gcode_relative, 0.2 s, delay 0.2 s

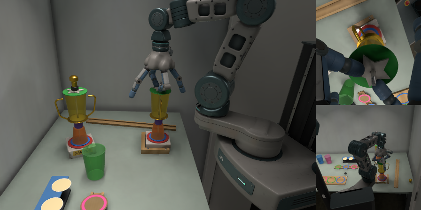R 320 -268 237, 0 0 -100, -6 100 0, 24, tips 0 -21 127, 103 0 153, 0 22 127, -102 0 154. Base. Camera 578 499 553, -29 -86 -41, -95 30 5

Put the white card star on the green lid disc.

G91 G1 X0.0 Y0.0 Z0.0 A0.0 B0.0 C0.0 S20.5
M100 (middle) 0.0 1.0 1.6
